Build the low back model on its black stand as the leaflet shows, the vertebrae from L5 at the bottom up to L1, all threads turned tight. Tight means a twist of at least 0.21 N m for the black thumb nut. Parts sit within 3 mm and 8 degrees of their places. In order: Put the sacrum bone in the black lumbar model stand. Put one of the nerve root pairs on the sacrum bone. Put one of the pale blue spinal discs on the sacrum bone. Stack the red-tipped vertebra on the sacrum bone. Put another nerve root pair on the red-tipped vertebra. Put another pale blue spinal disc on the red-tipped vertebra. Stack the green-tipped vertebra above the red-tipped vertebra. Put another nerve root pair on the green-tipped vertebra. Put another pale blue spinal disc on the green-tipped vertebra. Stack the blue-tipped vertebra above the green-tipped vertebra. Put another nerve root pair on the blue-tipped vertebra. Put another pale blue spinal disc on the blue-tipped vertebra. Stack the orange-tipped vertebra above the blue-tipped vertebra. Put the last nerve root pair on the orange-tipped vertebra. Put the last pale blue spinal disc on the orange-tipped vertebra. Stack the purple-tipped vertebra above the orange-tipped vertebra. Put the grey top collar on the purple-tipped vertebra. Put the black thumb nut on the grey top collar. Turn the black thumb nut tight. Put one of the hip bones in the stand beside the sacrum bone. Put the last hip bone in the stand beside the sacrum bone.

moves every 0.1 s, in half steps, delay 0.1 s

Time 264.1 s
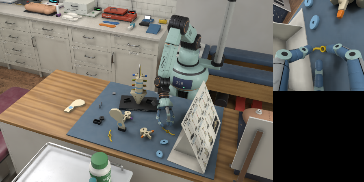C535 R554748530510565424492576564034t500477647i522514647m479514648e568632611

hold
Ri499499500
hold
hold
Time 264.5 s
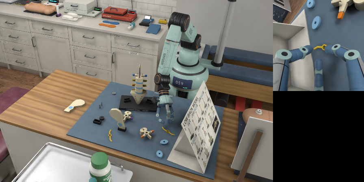C535 R553746532511565425492576564031t500477647i520512647m480512647e568628613

Rt500491503i507504503m493504503
Rt500474505i524513505m476513505
Rt500455503i540523502m460523502
Rt500455498i542524497m458524497
Rt500468495i529517495m471517495
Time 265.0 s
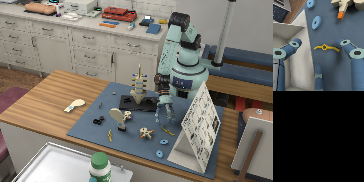C535 R553746532511565425492576564099t500441652i549528652m451529652e568628613

Rt500484496
Rt500494498
Rt500498499i502501499m498501499
Rt500505499i496498499m504497499
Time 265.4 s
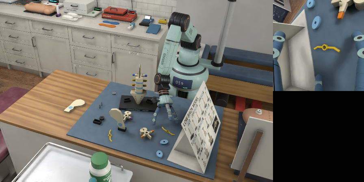C535 R553746532511565425492576564142t500418647i570541647m430541647e568628613

R503496492498492504500t500513499i490494499m510494499
R508492483493484511500t500513500
R513488471490472519500t500509500i491495500m509495500
R518484466487462525500t500506500i490494500m510494500
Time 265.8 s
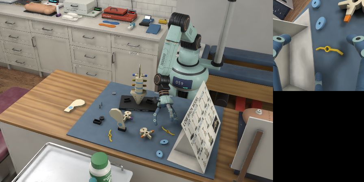C535 R555745529513563423482578561123t500431647i561535646m439535647e568629613

R520482462485456531500t500504500i489494500m511494500
R524482462482452532500t500505500i490494500m510494500
R524482464482452532500t500506500i490494500m510494500
R524484468482454532500t500508500i489494500m510494500
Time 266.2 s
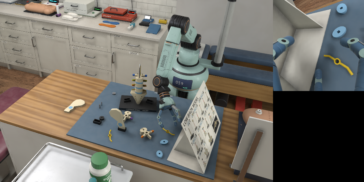C535 R560741521526559423447575539101t500438647i549528647m452528647e568631611

R525486473482452532500t500508500i490494498m510494498
R525486475482452532500t500509500i490494494m510494494
R523488476480452534500t500509500i490494490m510494490
R522490480480454532500t500508499i489494488m511494488
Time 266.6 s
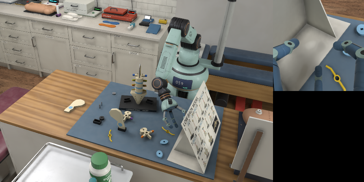C535 R565737515538557427421561506073t500448647i535520643m465520643e568634609

R520492484480454532500t500511494i490495492m510494492
R517494488480454532500t500512490i491495496m509495496
R517496490480454532500t500512489i492495499m508495499
R515498492482454532500t500512491i495497499m505497499
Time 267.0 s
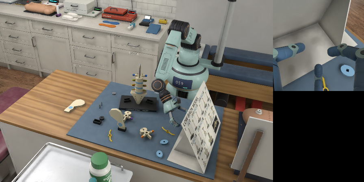C535 R570736512549557434413538469045t500463639i523513633m477513633e568637606

R513498493482452532500t500509496i495497500m505497500
R513500495482452532500t500507498m504498500
R508502499482454532500t500505500
R506502501482452532500t500505500
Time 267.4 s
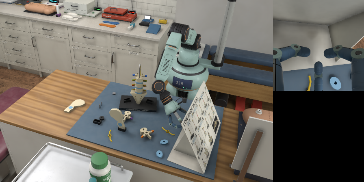C535 R573736511556562445424511436028t500474633i517510633m483510633e568641604

R502504500482452532500t500503499i499499499m501500499
R500508502483452530500t500503498i497498498m503498498
R496508504485452531500t500503500i499500500m499500500
R492506503484452533500t500501500i498499499m502499499
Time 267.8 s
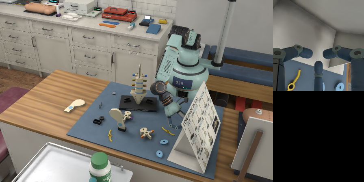C535 R573737511558570458453486413022t500479632i516509632m485509632e568644602

R487508505486452533500t500501500i498499499m502499499
R487510505489454529500t500501501i501501501m499501501
R492506503492472517500t500501501i502501501
R498502502497490506500
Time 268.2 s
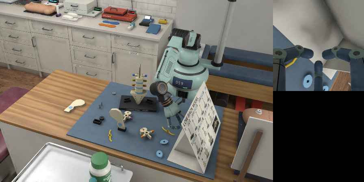C535 R570739512554578470490470405021t500480633i515509632m485509632e569647600

hold
R500500500
R498500500500498502500
R492504503495480513500
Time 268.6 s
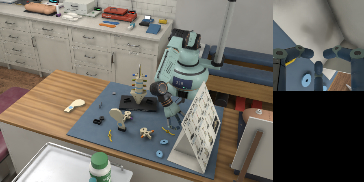C535 R570739513554579471492470405022t500481633i516509632m484510633e569648600

R485508506491462525500
R481512508491452529500
R479512508491450531500
R481514508493450531500
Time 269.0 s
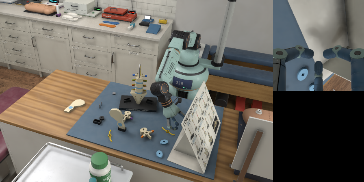C535 R567741514546586480525466409023t500481633i516509632m484510633e570650599

R481514508493450531500
R483514508495450530500
R485514508495450530500
R489516509497448528500
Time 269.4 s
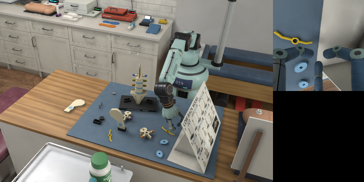C535 R562745517532594490563471428023t500481633i516509632m484510633e572651597

R493514507497446528500
R497514506497448526500
R497512506499448526500
R499512506499450524500
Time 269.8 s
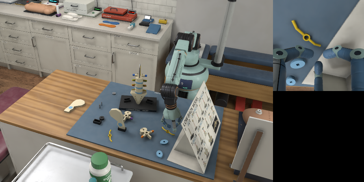C535 R560748518515599497590485460023t500481633i516509632m484510633e576651596

R498510502500454520500
R500506502500464516500
R498504500501474512500
R500502500501486506500
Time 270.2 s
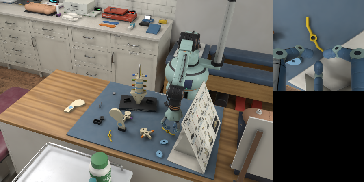C535 R560750519502600500600498490023t500481633i516509632m484510633e580650595

hold
R500500500
hold
R500502500
R500516498
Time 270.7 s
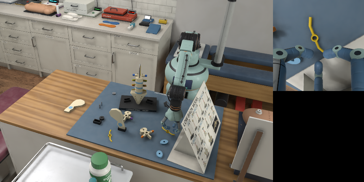C535 R559750519500600500600500494023t500481633i516509632m484510633e581650594

R500530498
R500536498498502500500
R500534498
R500530500
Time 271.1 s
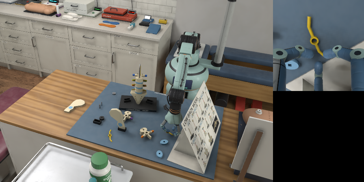C535 R559756519500600500600500493023t500481633i516509632m484510633e581654593

R500524500
R500516500
hold
hold
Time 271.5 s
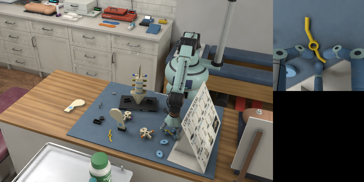C535 R559761519500600500600500493023t500481633i516509632m484510633e580657592

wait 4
R500502500
hold
R500502500
hold
R500502500t500505500i496498500m504497500
hold
Rt500505500i496498500m504497500
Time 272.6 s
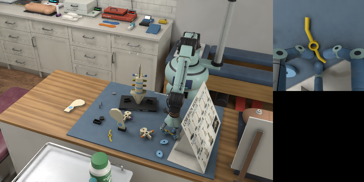C535 R559761519500600500600500493021t500482633i516509633m484509633e580657592

Rt500504500i496497500m505498500
Rt500504500i496497500m505498500
Rt500504500i496497500m505498500
Rt500504500i496498500m504497500
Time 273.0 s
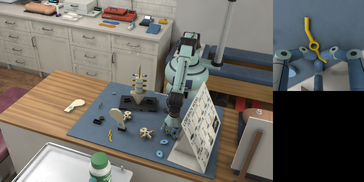C535 R559761519500600500600500493009t500488633i511506633m490506633e580657592

Rt500500499i498499499m501499499
Rt500502497i496498496m504498496
Ri495497496
hold
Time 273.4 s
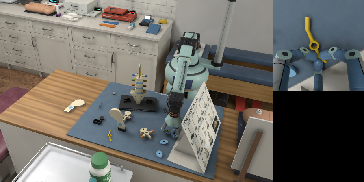C535 R559761519500600500600500493006t500489632i510506633m491505632e580657592

Rt500502499i496498498
hold
hold
hold
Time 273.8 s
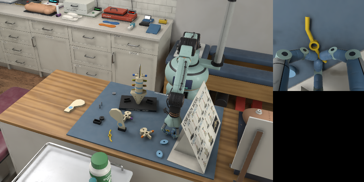C535 R559761519500600500600500493005t500490632i510505632m491504632e580657592

hold
R500490500
R500480500
R500464500
R496452502500502500500
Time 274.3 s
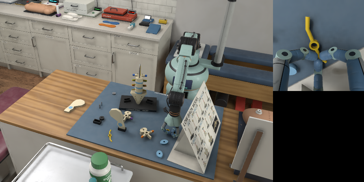C535 R559759519500600500600500493005t500490632i510505632m491504632e580655593

R475436509500518500500
R454424519502536500500
R436418529502550500500
R427416538500558500500i496497497m504500498
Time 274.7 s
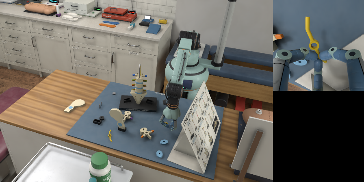C535 R554746521500600500598500480005t500490632i510505632m491504632e579648596

R427418544500560500500
R429416547502560500500
R434418551502560500500
R436416555502562500500
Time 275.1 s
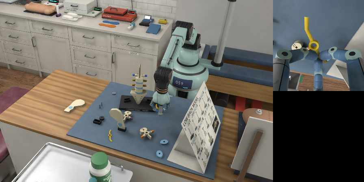C535 R539728530500600500580500440005t500490632i510505632m492504632e573636605

R439418560502562500500
R441418564502562500500
R447418567500562500500
R450420569500562500500
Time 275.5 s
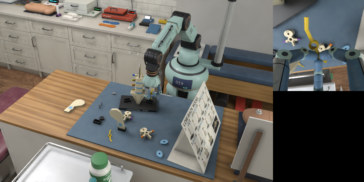C535 R525709543500600500543500410005t500490632i510505632m492504632e569626615

R454420575502564500500
R455422580502566500500
R461428582502568500500
R464432587502570500500
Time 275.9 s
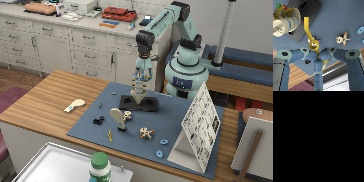C535 R515692559499600500496500400005t500490632i510505632m492504632e568616627

R470440591502574500500
R474450594500574500500
R478466592500572500500
R483482583500564500500
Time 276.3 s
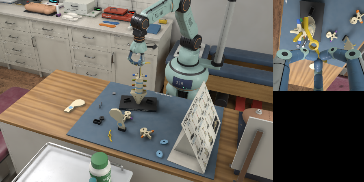C535 R508679578499600500445499417005t500490632i510505632m492504632e570607640

R492508553502542500500
R497526526502522500500
R499522508502510500500
hold
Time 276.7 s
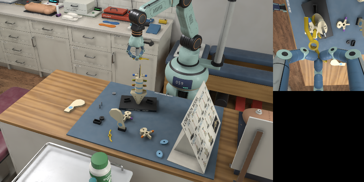C535 R506679591499600500420499440005t500490632i510505632m492504632e572603647

hold
R500500500
R498504502
R496516504504502496500
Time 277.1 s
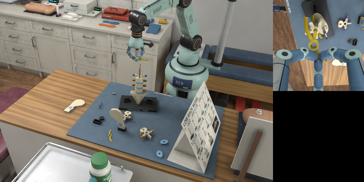C535 R506680592499600501419500441005t500490632i510505632m492504632e572603647

R495530508507506493500m503501498
R496540504505506494500
R500542502502502498500
R502534500
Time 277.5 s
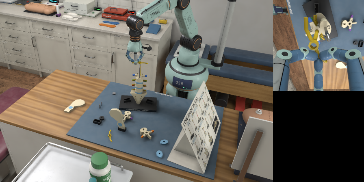C535 R505687593503600504417504444005t500490632i510505632m492505632e569605645

R502524500
R498512500
hold
hold
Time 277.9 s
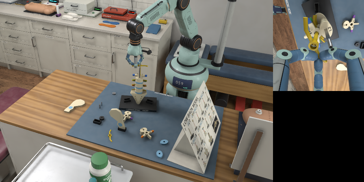C535 R506692593503600504417504444005t500490632i510505632m492505632e568606644

R500500500
R500502500
R500518500504500502500
R500534500510502505500
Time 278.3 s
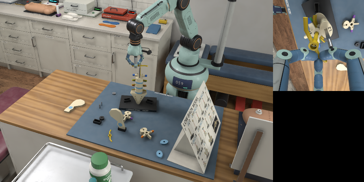C535 R506692593502600504417504444005t500490632i510505632m491505632e568606644

R500542498511502507500
R500542498509500507500
R500534500
R500524500
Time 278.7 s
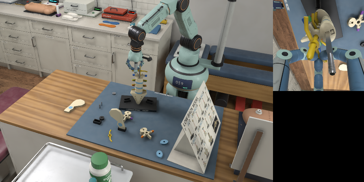C535 R506701593498599512417505445005t500490632i510505632m492505632e567608640

R500512500
Ri496498498m502500499
Rt500501500i499499500m501500500
Rt500499500i501501500m499501500
